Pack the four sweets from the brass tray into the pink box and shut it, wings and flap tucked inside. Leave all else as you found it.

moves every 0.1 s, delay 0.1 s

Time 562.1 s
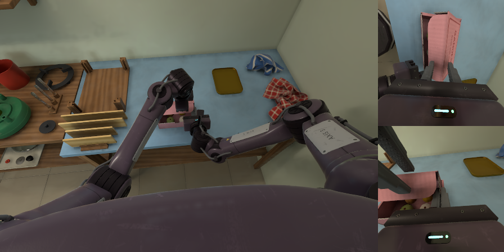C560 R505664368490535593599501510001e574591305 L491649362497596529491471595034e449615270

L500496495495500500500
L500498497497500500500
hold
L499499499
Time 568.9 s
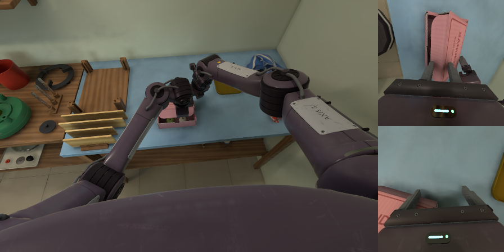C560 R504673395483593534590500544106e553576315 L491656360496594533490467594035e443614272

L499512501
L499512499500500500497
L499511498499500500508
R506496501 L499510496494500499500
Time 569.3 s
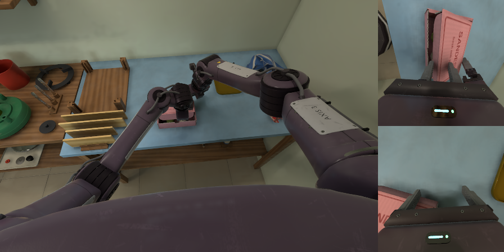C560 R504673395483593534590500544106e553576315 L491662360496594534490466593035e440613272

R515492504e504493503 L499510494487499498500
R525484505 L500511494483499498500
R530475503 L502510495481500498514
R531468500 L502508495483500499500
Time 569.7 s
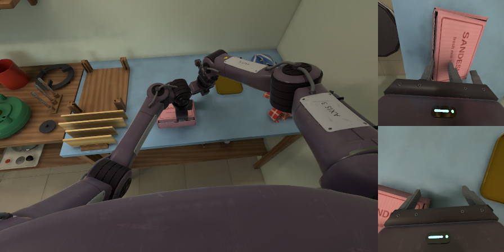C560 R513667397483593534590500544106e563571316 L491667358499599511489489599048e452610276

R527463497 L502506497488501499486
R524462494 L500503497493500499500
R523464494
R519470495e516483499
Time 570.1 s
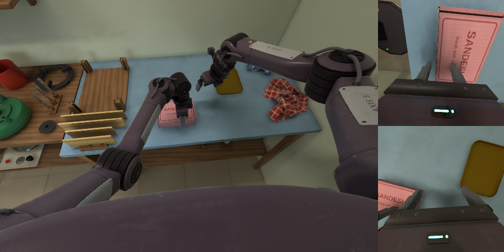C560 R525651396483592534590500544106e578562314 L491668357500600498489502599036e455606280

R513480496
R506489498
hold
hold
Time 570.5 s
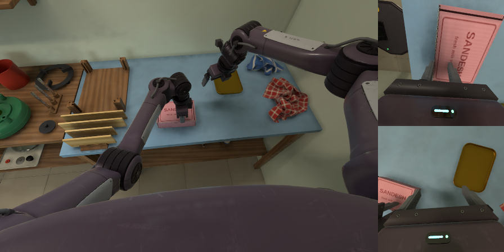C560 R529645395483593534590500544106e582558314 L491668358500600499489501599034e455606280

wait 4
R499499499
hold
hold
L499498499
L499490499504500500500
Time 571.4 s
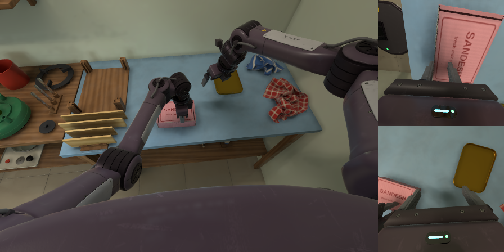C560 R528646395483593534590500544106e582558314 L491668358500600499489501599034e455606280

L496480500508501501540
L485473499511500501540
R499498498 L472470497514500501540
L460476495513500501540
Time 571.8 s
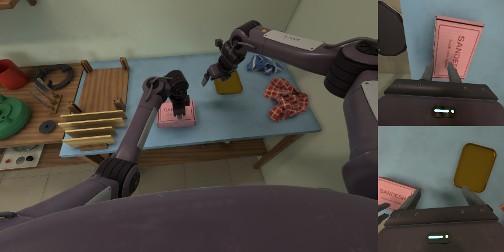C560 R528646395483593534590500544106e582558313 L485657358499599515489484598040e451613272

L452484494511500501539
L450487494510500502500
L451487494510500502500
L453486494510500501500
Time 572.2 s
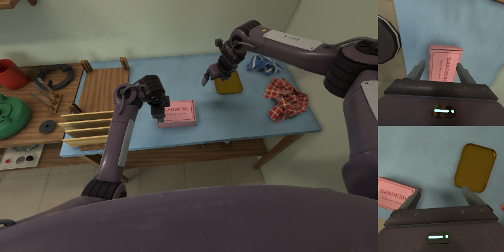C560 R529646396483593534590500544106e582558314 L464651356496595532490468594079e442619261

L457487494509500501500
L468490495506500501500e480501491
L479494496504500500500e486499497
L490497498502500500500
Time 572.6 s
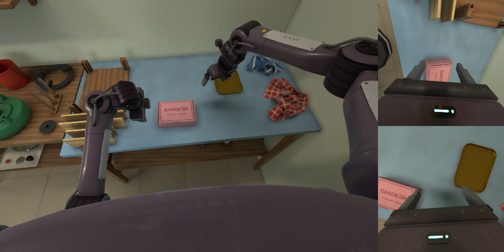C560 R529646396483593534590500544106e582559314 L450647354496591541490459591079e436621256

L497499499
hold
hold
hold
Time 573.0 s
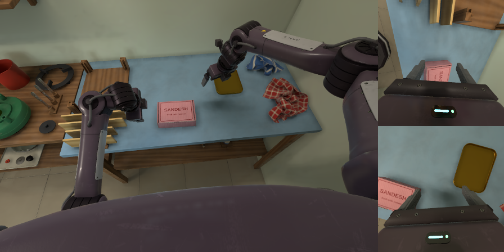C560 R529646396483593534590500544106e582558314 L449647354496591542490458590079e434621255

hold
hold
hold
hold
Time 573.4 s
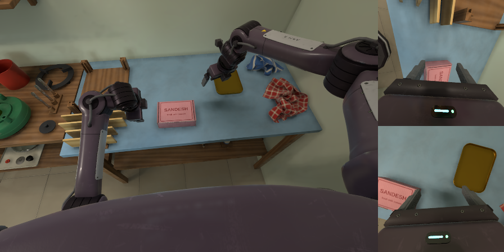C560 R529646396483593534590500544106e582558314 L449647354496591542490458590079e434621255

hold
hold
hold
hold
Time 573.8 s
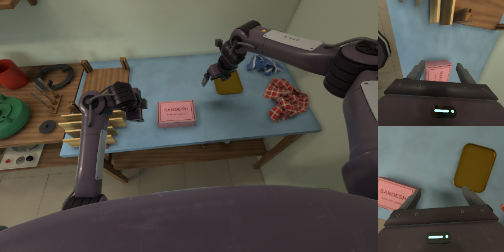C560 R529646396483593534590500544106e582558314 L449647354496591542490458590079e434621255

done
